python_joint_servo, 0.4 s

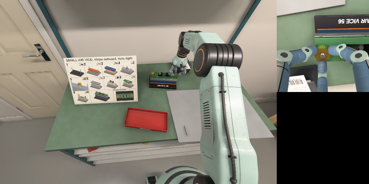R joints 10 54 56 1 66 -59, 649 -113 103, -1 0 -100, 65 76 -1, 23, tips 0 -20 146, 17 9 146, -17 9 146. Torso joints 315. Base. Head -5 52. Camera 44 203 700, 61 -5 -79, -9 -100 0
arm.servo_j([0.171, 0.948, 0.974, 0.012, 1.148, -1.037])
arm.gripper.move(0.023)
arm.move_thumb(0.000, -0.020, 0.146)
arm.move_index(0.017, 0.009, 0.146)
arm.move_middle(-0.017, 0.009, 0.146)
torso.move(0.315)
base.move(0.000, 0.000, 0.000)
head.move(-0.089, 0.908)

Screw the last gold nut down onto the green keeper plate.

arm.servo_j([0.171, 0.947, 0.975, 0.012, 1.146, -0.163])
arm.gripper.move(0.008)
arm.move_thumb(0.000, -0.009, 0.141)
arm.move_index(0.002, 0.003, 0.139)
arm.move_middle(-0.005, 0.001, 0.139)
